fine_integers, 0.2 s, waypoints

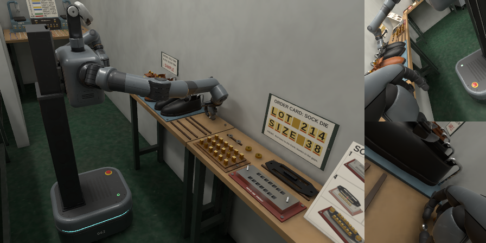R 671 -288 763, 14 0 -99, 22 97 3, 10, tips 17 28 108, 26 65 109, 6 44 74, -13 40 66. L 250 441 876, 2 0 -100, -21 98 0, 45, tips 17 -4 124, 27 -88 125, 6 -44 75, -13 -40 66. Base. Camera -140 -1425 1485, 42 77 -48, 88 -47 3
67102,-28754,76329,3390,29825,289,1000,1729,2782,10778,2557,6477,10927,560,4386,7445,-1313,4043,6639,24975,44066,87575,-3251,31066,-45,4491,1687,-428,12368,2729,-8776,12502,560,-4361,7458,-1309,-4003,6646,0,0,0

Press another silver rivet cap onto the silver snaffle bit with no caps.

67110,-28760,76333,3480,29793,308,422,1724,3144,10780,2557,5971,10927,560,4387,7457,-1332,4038,6611,24974,44068,87574,-3229,31052,-118,4469,1712,-439,12366,2708,-8760,12502,560,-4387,7436,-1312,-3989,6670,0,0,4
